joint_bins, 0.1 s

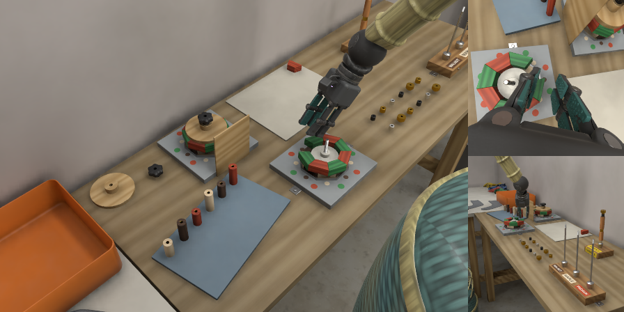R joints 136 7 20 110 23 -30 71, 678 13 101, -7 49 -87, 99 15 1, 32. Torso joints 589. Camera -131 351 865, 69 -11 -71, -18 -98 -2

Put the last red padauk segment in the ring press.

127 127 125 121 133 129 134 73 128
